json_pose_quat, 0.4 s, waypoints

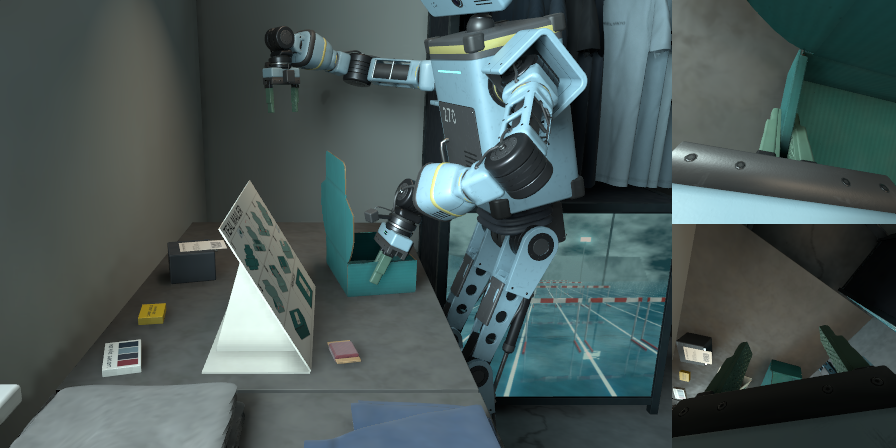R 525 -360 385, -3 9 -100, -82 -57 -2, 85. L 375 260 44, 44 1 -90, 4 -100 0, 9. Base. Camera 703 1601 540, -17 -95 -26, -99 17 1
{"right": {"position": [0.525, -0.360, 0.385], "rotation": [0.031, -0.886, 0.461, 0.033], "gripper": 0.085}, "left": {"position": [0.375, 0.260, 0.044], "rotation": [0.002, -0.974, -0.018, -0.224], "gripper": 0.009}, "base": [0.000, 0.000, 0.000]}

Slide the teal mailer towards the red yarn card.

{"right": {"position": [0.562, -0.397, 0.412], "rotation": [0.041, -0.857, 0.510, 0.058]}, "left": {"position": [0.387, 0.334, 0.044], "rotation": [0.001, -0.974, -0.013, -0.224], "gripper": 0.000}}
